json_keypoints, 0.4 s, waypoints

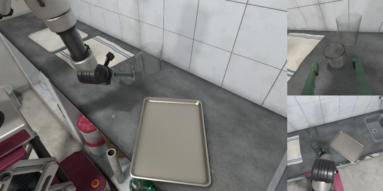R 607 -72 103, 73 37 -58, 45 -89 0, 96. Camera 199 -685 632, 48 54 -69, 71 -70 -6
{"arm": {"points": [519.3, -116.0, 172.4, 580.5, -20.1, 103.0, 633.1, -123.5, 103.4]}}

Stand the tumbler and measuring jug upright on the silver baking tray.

{"arm": {"points": [579.5, -83.4, 121.5, 641.2, 12.1, 51.9, 693.3, -91.5, 52.6]}}
